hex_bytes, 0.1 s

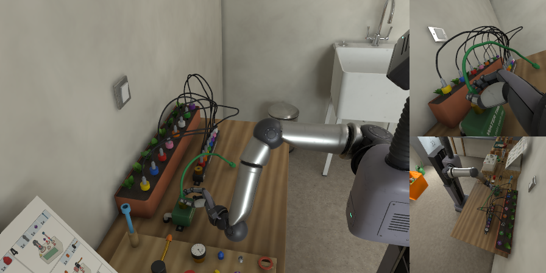R -102 718 724, -97 13 19, 16 -22 96, 10, tips 17 29 104, 22 51 107, 5 52 106, -8 36 46. Base. Camera 808, -3 56 83, 100 5 0

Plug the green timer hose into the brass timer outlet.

800800800800800800FFF8008008007FB7F47FB800800800800800800800800800
